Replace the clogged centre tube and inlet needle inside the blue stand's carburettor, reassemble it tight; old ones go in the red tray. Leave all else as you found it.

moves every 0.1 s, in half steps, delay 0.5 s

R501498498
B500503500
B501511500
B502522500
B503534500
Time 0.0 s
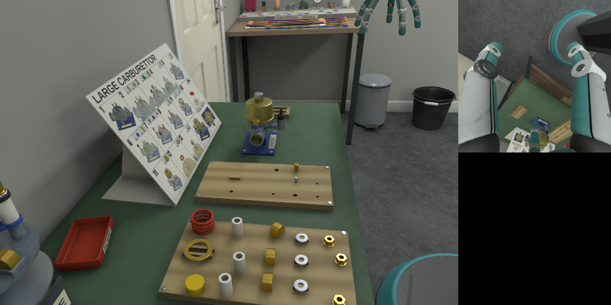C532 R613562525500600500454500411158t500410647i585472647m553573647r447573647l415472647e646422468

B503543500
B504551500
B505557500
B505562500
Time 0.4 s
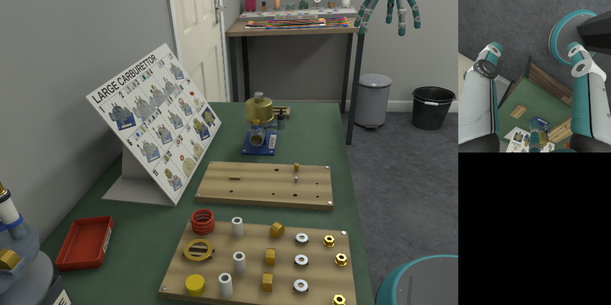C532 R612563523500600500454500411158t500410647i585472647m553573647r447573647l415472647e645422466

B505564500
B505565500
B505564500
B505560501
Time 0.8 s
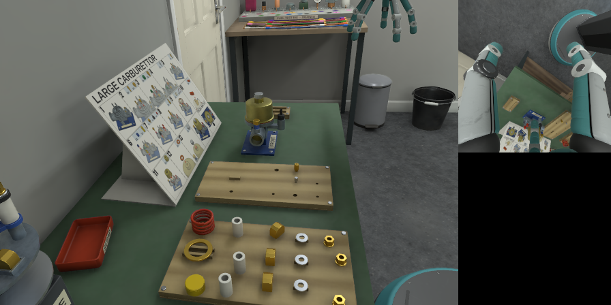C532 R601562505500600500454500411158t500410647i585472647m553573647r447573647l415472647e635421451

B505555501
B504549500
B503541499
B502531500
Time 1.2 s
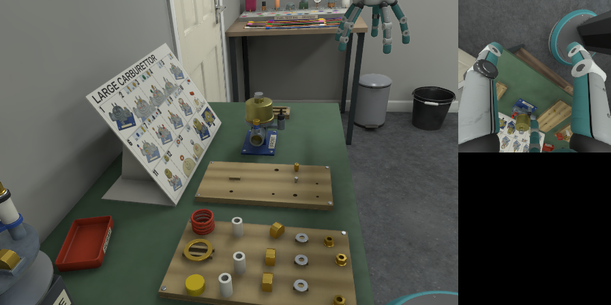C532 R585562481500600500454500411158t500410647i585472647m553573647r447573647l415472647e620422427

B502521500
B501510500
hold
hold
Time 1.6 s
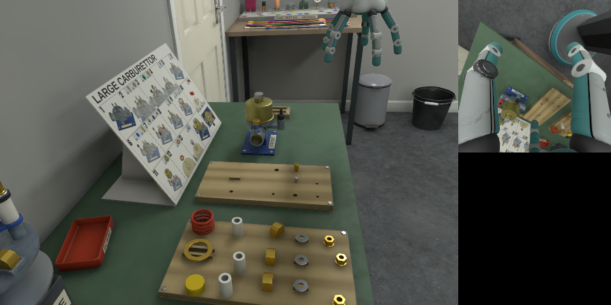C532 R572562460500600500454500411158t500410647i585472647m553573647r447573647l415472647e607422406

hold
hold
hold
hold
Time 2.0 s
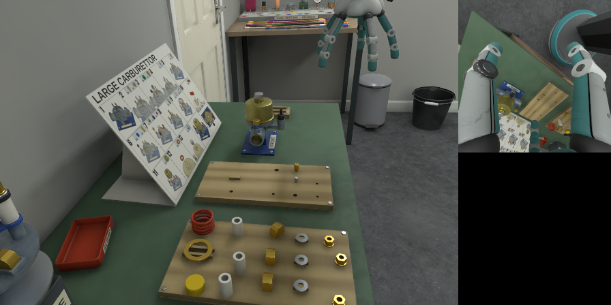C532 R568562454500600500454500411158t500410647i585472647m553573647r447573647l415472647e601422398

hold
hold
R503500499
R503508499e500510500
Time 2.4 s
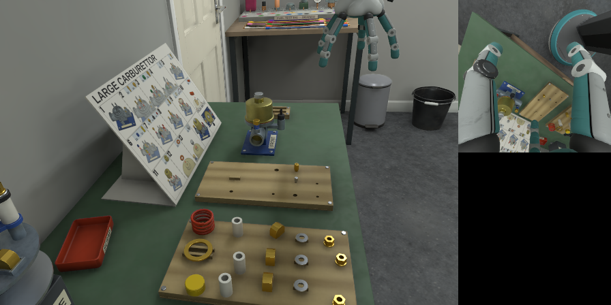C532 R569562454500600500454500411158t500410647i585472647m553573647r447573647l415472647e601422398

R501522498e500524500
R501534498e500536500
R501544498e498542503
R503548499e497544505
R503546499e498544503
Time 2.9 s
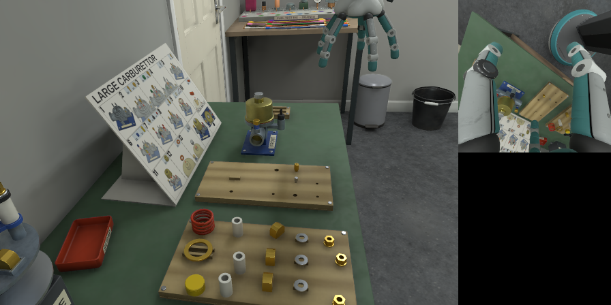C532 R569563454500600500454500411158t500410647i585472647m553573647r447573647l415472647e601422398

R503540499e500542500
R501536498e501540498
R501536498e501538498
R503538499e500540500
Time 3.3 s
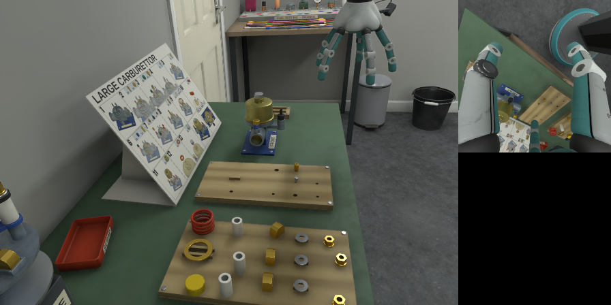C532 R569572454500600500454500411158t500410647i585472647m553573647r447573647l415472647e601429398

R503538499e501540498
R503540499e500542500
R501540498e500540500
R501534498e501538498
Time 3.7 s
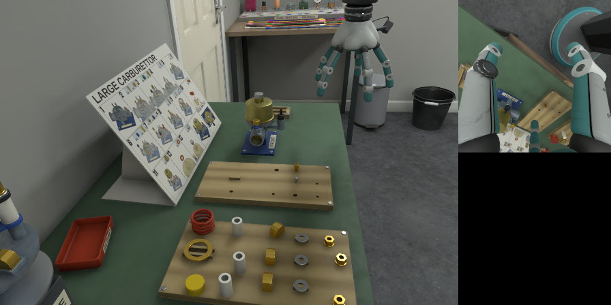C532 R569581454500600500454500411158t500410647i585472647m553573647r447573647l415472647e601438399

R501524498e505534491
Re504520493
R504502498
hold
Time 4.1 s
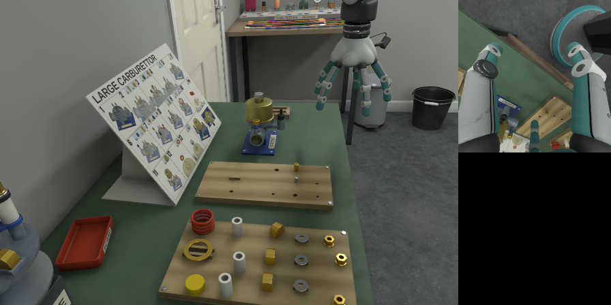C532 R569590454500600500454500411158t500410647i585472647m553573647r447573647l415472647e601447399

hold
hold
R500494500500512500500t500501500i499500500m499499500r501499500l501500500
R498488499500524500500t500504500i496501500m497496500r503496500l504501500
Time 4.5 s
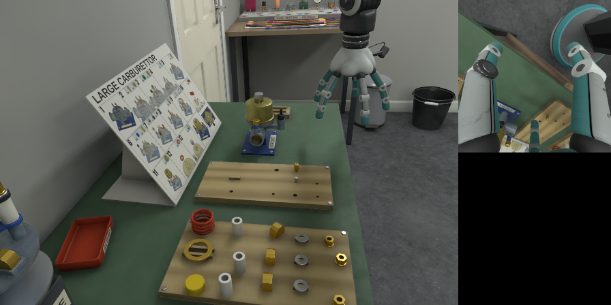C532 R569595454500600500454500411158t500410647i585472647m553573647r447573647l415472647e602454397

R493482500500534500500t500508500i493502500m496494500r504494500l507502500
R490478501500542500500t500510500i491503500m495493500r505493500l509503500
R486476501500550500500t500510500i490503500m494492500r506492500l510503500
R481476500500554500500t500508500i490503500m494492500r506492500l510503500
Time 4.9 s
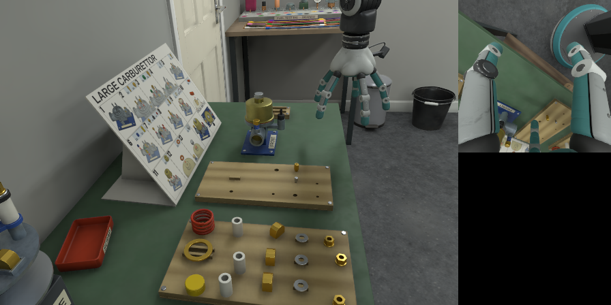C532 R569595454500600500453500412158t500410647i585472647m553573647r447573647l415472647e601454398

R477476503500556500500t500506500i490504500m494491500r506491500l510504500
R474474505500558500500t500505500i490504500m494491500r506491500l510504500
R470474503500560500500t500506500i490504500m494491500r506491500l510504500
R469474505502558501500t500506500i490503500m494491500r507491500l510503500
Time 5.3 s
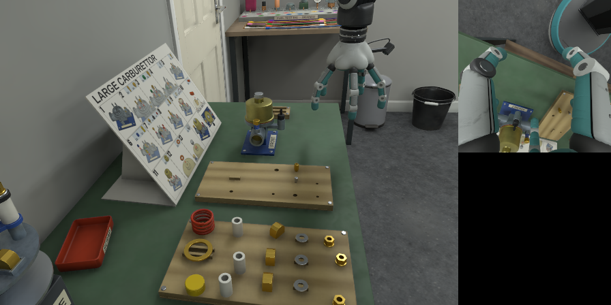C532 R567591455500600500430500429144t500420647i576475647m547565647r453565647l424475647e602453396

R467474504500558500500t500508500i489503500m493491500r507491500l511503500
R467474504500560500500t500508500i489503500m493491500r507491500l511503500
R467476504500558500500t500509500i489503500m493491500r507491500l511503500
R465476504499558502500t500509500i489504500m493491500r507491500l511504500
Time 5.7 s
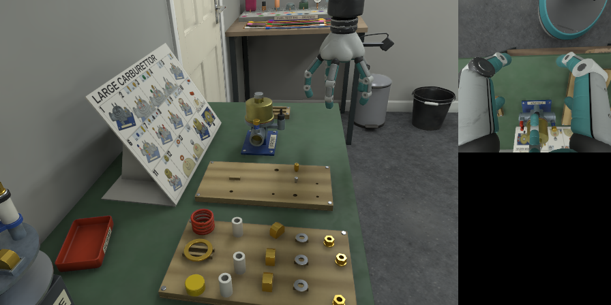C532 R561585455501600500406500466121t500429647i564479647m540554647r460554647l436479647e601452394

R465476504501560503500t500508500i489504500m493491500r507491500l511504500
R465476504500558500500t500509500i489504500m493491500r507491500l511504500
R462476505500558500500t500510500i489504500m493490500r507490500l511504500
R462478505500560500500t500511500i489504500m493490500r507490500l511504500
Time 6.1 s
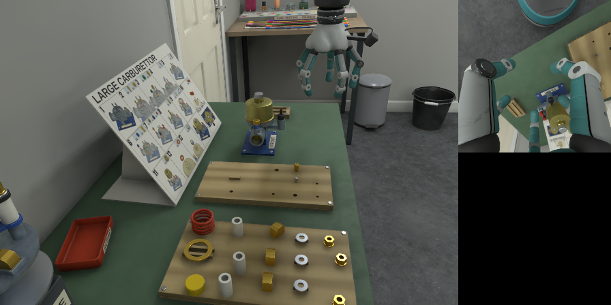C532 R553580456501600500401501510097t500438647i551483647m532544647r468543647l449483647e599452393

R462478505500558500500t500511499i489503499m493490499r507490499l511504499
R462478505500558500500t500511499i494502499m496495499r504495499l506502499
R462480505502560501500t500511500i494502500m497495500r503495500l506502500
R462480505502558501500t500511500i496501500m498497500r502497500l504501500
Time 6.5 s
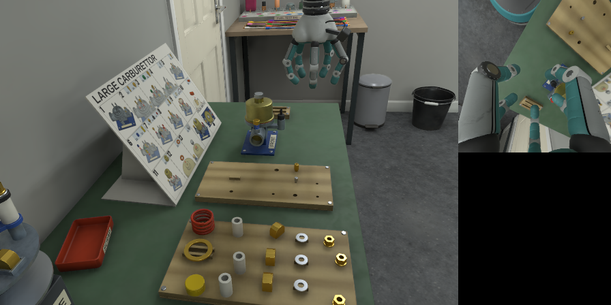C532 R545575458501600500415501552071t500450647i538488647m524533647r477533647l462488647e597453393

R465480504499558502500t500506500i499500500m499499500r501499500l501500500
R465482504499560502500t500508496i487504494m492488494r508489494l513504494
R462484505500560500500t500501500i499500500m499499500r501499500l501500500
R462484505502558501500t500501501i501500501r499501501l499500501
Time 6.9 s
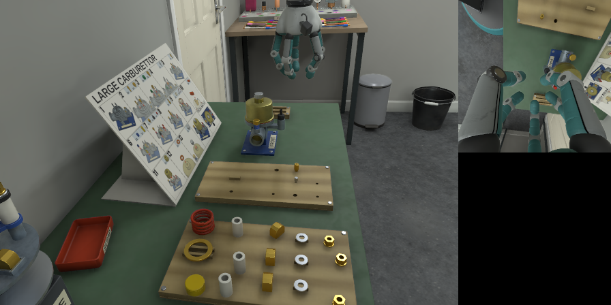C532 R536570459501600500447501585046t500464646i528491647m517523647r483523647l472491647e593455393

R466488505502558501500t500507498i491503496m495493496r505493496l509503496
R467488504500558500500t500499501i502499501m501502501r498502501l498499501
R469490505500558500500t500499500i501500500m501501500r499501500l499499500
R470494503499558502500t500498502i507498503m504506503r496505503l493498503
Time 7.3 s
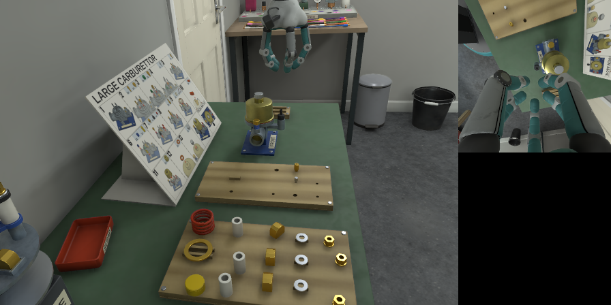C532 R527567460500600500489500599028t500474645i520494644m512516644r488517644l480494644e590457394

R475498503499556502500
R479502504502554501500
R485506502502548501500
R491510499500540500500
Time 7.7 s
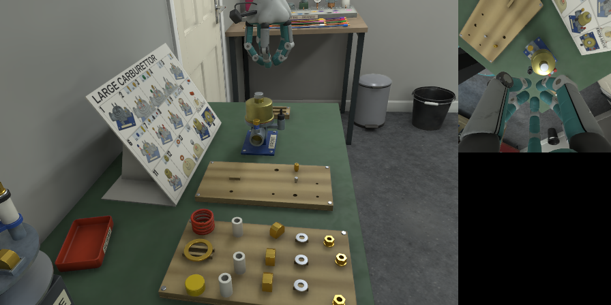C532 R519564461501600500533500594026t500476646i519494645m511516645r488516645l482494645e586460396

R497506501500524500500
hold
hold
hold
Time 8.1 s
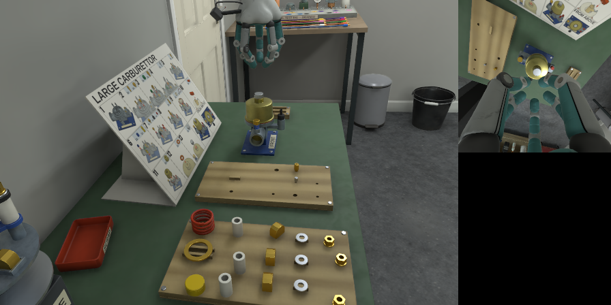C532 R513564462500600500569500572033t500475647i523493647m514520647r486519647l477493647e582463397

hold
hold
R503496499
hold
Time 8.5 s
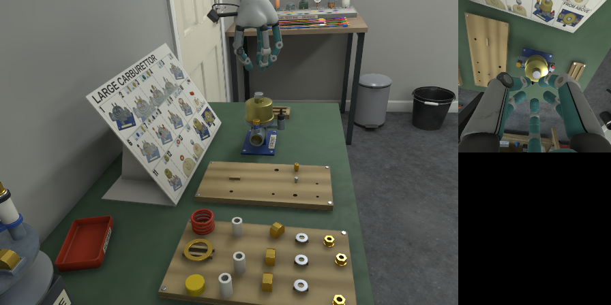C532 R512566462500600500579500561033t500475647i524492647m514520647r486519647l477493647e581464398

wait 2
R503502499
R503516499e500518500
R503534499e500536500
R503544499e499544502
R503542499e499542502
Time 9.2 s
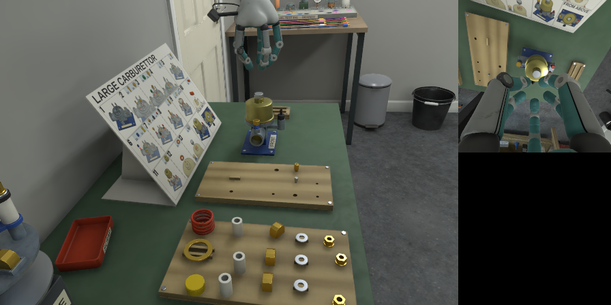C532 R512565462500600500579500562033t500475647i524492647m514520647r486519647l477493647e581464398

R503536499e500540500
R503522499e501534498
hold
hold
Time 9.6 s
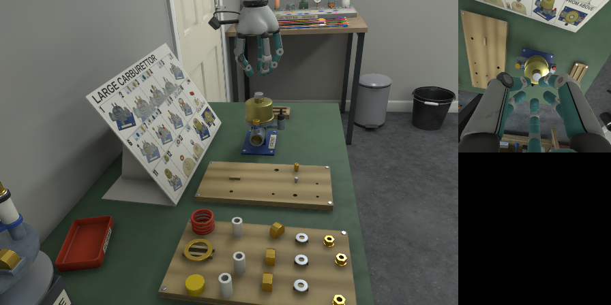C532 R512571462500600500579500562033t500475647i524492647m514520647r486519647l477493647e581468398

hold
hold
hold
R502502501500510500500
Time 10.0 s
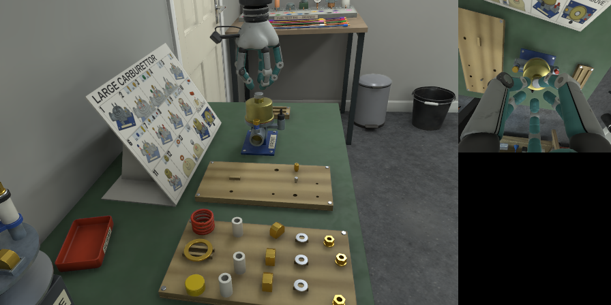C532 R512578462500600500579500562033t500475647i524492647m514520647r486519647l477493647e581476398

R502504501500522500500
R502508501500536500500
R502512501500552500500
R503514502500560500500
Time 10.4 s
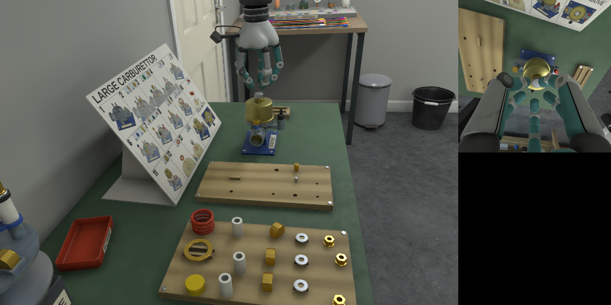C532 R512578462500600500579500562033t500475647i524492647m514520647r486519647l477493647e581476398

R503514502502562501500
R503514502502560501500
R502514501500558500500
R502514501500562500500
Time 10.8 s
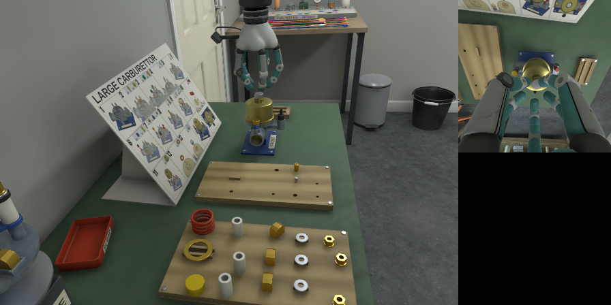C532 R512579463500600500590500544033t500475647i524492647m514520647r486519647l477493647e581477398

R503514502500566500500
R503514502502560501500
R502512501502548501500
R503506499500526500500
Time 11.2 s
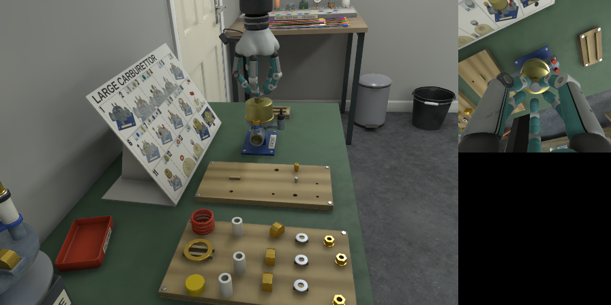C532 R513583463500600500600500498033t500475647i524492647m514520647r486519647l477493647e580478399

R503500499500508500500
hold
hold
R501498498499498502500t500502500i498500500m499498500r501499500l502500500
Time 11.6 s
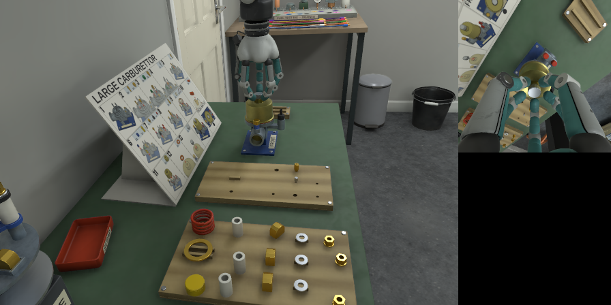C532 R513586464500600501589500454033t500475647i524492647m514520647r486519647l477493647e580479400

R500498500499496502500t500505500i495501500m497496500r503496500l505501500
R502498501500494500500t500505500m497496500
R503498499500494500500t500505500i495502500m497496500r503496500l505502500
R503498499500494500500t500505500i495502500m497496500r503496500l505502500
R503498499500494500500t500505500i495502500m497495500r503496500l505502500
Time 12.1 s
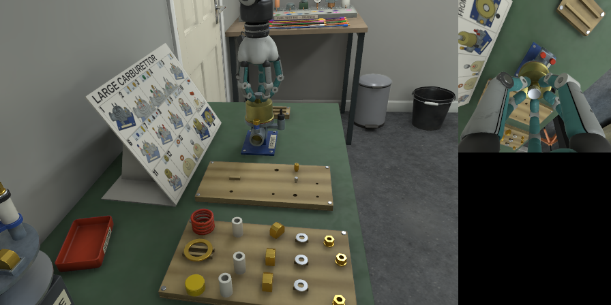C532 R513587464500600501585500447033t500475647i524492647m514520647r486519647l477493647e579479400

R503498499500496500500t500500499i499500500m498497500r501499500l501500500
R503500499500496500500t500509495i488504493m493489493r508489493l513504493
R503500499500494500500t500518489i476508484m486480484r515480484l524508484
R503498499500492500500t500519489i476508483m486480483r515480483l524509483
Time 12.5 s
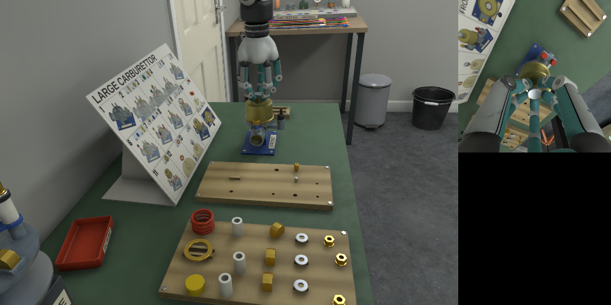C532 R513587464500600500587500451023t500481647i519494647m512516647r488516647l481494647e579479400

R503498499500486500500t500517490i478507485m487482485r514482485l522508485
R503496499500476500500
R503496499500464500500t500519488i476507483m487479483r516480483l524510482
R503496499500452500500t500521487i473507481m486476481r519479480l527511480
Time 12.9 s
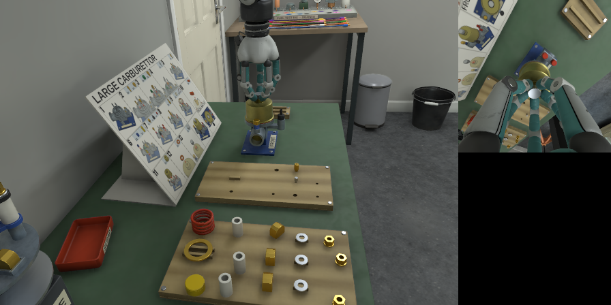C532 R513587464500600500589500454019t500482647i517494647m510514647r489514647l483494647e579479400

R503496499500436500500t500523485i470508478m485474478r520477477l529513477
R503496499500424500500m484474478r520476478l529512477
R503496499500412500500
R503496499500402500500t500522486
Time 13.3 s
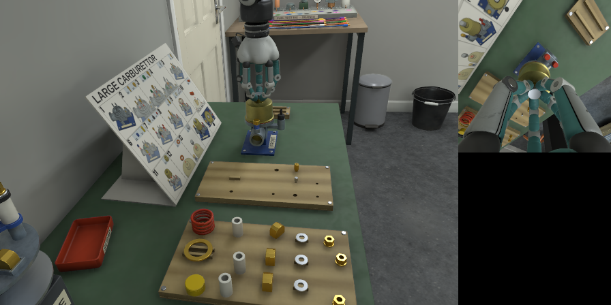C532 R513587464500600500593500464017t500483646i516495646m508514646r489512646l484494647e579479400

R503496499500396500500
R503496499500396500500
R503496499500396500500
R503496499500396500500
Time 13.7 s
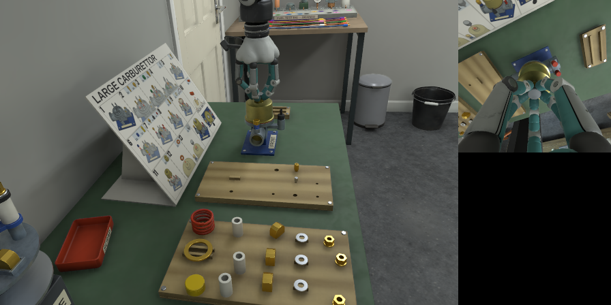C532 R513587464500600500599500510017t500483646i516495646m509513646r490513646l484494646e579479400

R503496499500396500500
R503496499500396500500
R503496499500396500500
R503496499500396500500
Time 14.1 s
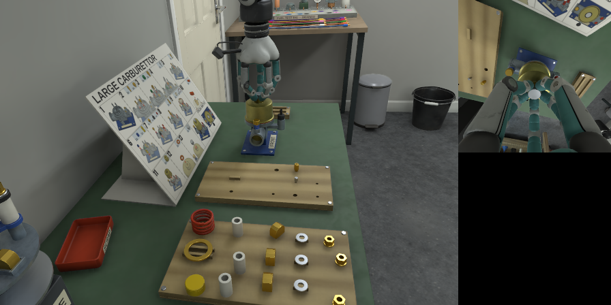C532 R513587464500600500565500576017t500483646i516495646m509513646r490513646l484494646e579479400

R503496499500396500500
R503496499500396500500i470508478m485473478r520477478l529512478
R503496499500396500500
R503496499500396500500
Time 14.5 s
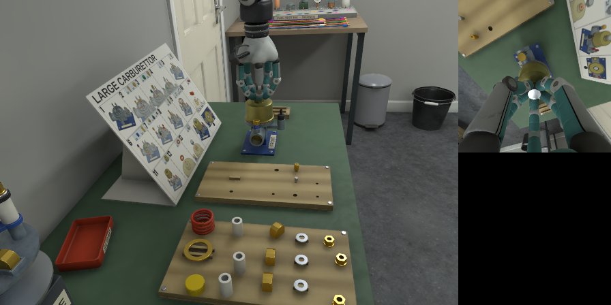C532 R512587464500600500491500600017t500483646i516495646m509514646r490513646l484494646e579479400

R503496499500396500500
R503496499500394500500
R503496499500394500500
R503496499500396500500
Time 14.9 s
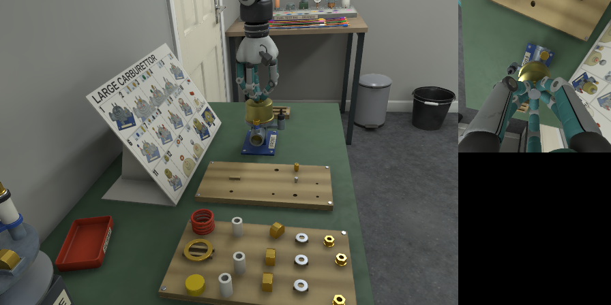C532 R512587464500600500423500563017t500483646i516495646m509513646r490513646l484495646e579479400

R503496499500396500500m483474477r518475478l529510478
R503496499502396501500
R503496499502396501500
R503496499500396500500
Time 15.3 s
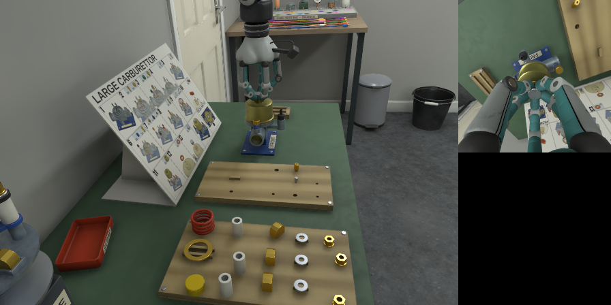C532 R512587464500600500401500489017t500483646i516494646m510513646r491513646l484496646e579480400

R503496499500396500500
R503496499500396500500
R503496499500396500500
R503496499500404500500
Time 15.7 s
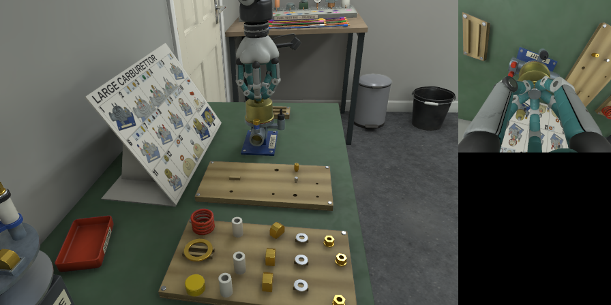C532 R512587464500600500438500421017t500483646i516494646m510513646r491513646l484495646e579479400

R503496499500440500500
Ri471510478r518475478l529509478
Rt500520488i473509481m485477481r516478481l527508481
R503496499499500502500t500516491i479507486m488481486r513482486l521507486
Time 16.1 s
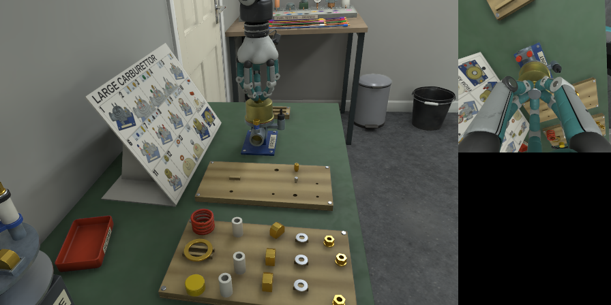C532 R513587464500600500513500401017t500483646i515494646m510513646r491513646l484495646e579479400

hold
R503496499500500500500i478507486
Rt500512493i483506490m491485490r510486490l517505490
R503496499500502500500t500504498i494502497m497495497r504495497l506502497
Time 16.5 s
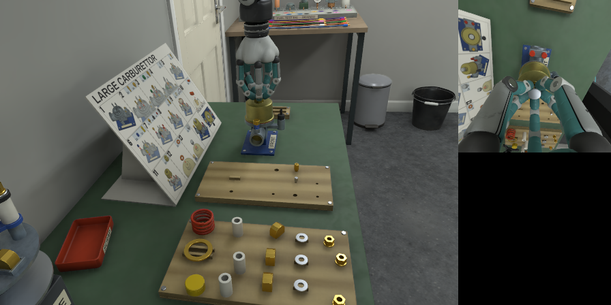C532 R513587464500600500556500417017t500483646i516494646m510513646r491513646l484495646e579479400

R503496499500504500500t500499500i500499500m500501500r500501500l499500500
R503498499500506500500
R503498499500508500500i500500499m500500499r500500499
R503498499500514500500t500500499i501500499m500500499r500500499l500500499
R502498501500524500500t500498499i503500499m502502499r498502499l498499499
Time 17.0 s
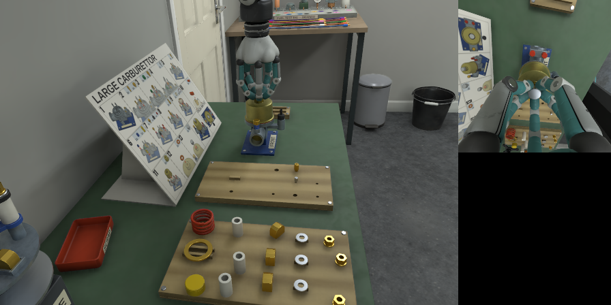C532 R513587464500600500556500417017t500483646i516494646m510513646r490513646l484495646e579479400

R502498501500542500500t500494500i506499500m504505500r496505500l495498500
R503498499500560500500i505499500m503505500l494498500
R503498499500580500500t500497501m502503501l497499501
R501498498500594500500l499499500
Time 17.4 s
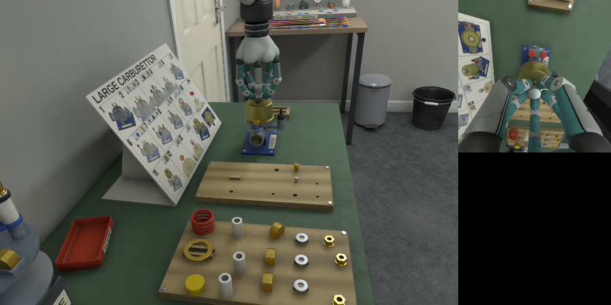C532 R513586464500600500552500415021t500481647i518493647m511515647r489515647l482494647e579479400

R501498498500600500500
R503498499500602500500
R503498499500602500500t500500499
R503498499500602500500
